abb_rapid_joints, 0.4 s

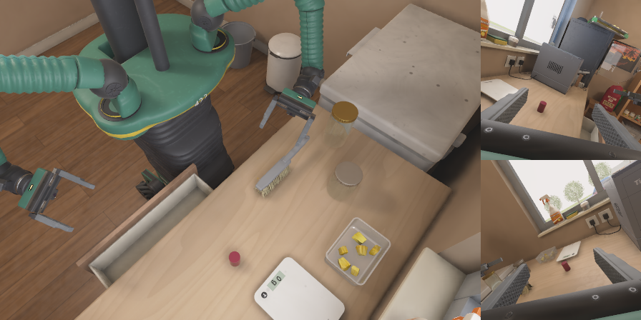R joints 103 52 2 114 57 92 29, 229 -477 241, 93 35 -7, 32 -91 -28, 110. L joints 34 53 17 114 77 76 27, 483 69 245, 25 -97 -7, -95 -26 18, 110. Torso joints 665. Base. Camera 779 -425 1016, -36 38 -85, 74 67 -1
T_ROB_R: MoveAbsJ [103.4,52.1,2.0,113.6,57.1,92.4,29.5], vmax, fine, tool0;
T_ROB_R: g_MoveTo 110.0;
T_ROB_L: MoveAbsJ [33.9,53.0,16.7,114.1,76.7,75.7,26.7], vmax, fine, tool0;
T_ROB_L: g_MoveTo 110.0;
Set_torso [664.8];
Set_base [0.0,0.0,0.0];

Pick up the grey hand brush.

T_ROB_R: MoveAbsJ [103.3,52.3,2.0,113.3,57.1,92.4,29.6], vmax, fine, tool0;
T_ROB_L: MoveAbsJ [33.8,52.9,16.8,114.2,76.9,75.6,26.6], vmax, fine, tool0;
Set_base [0.0,-0.3,0.0];
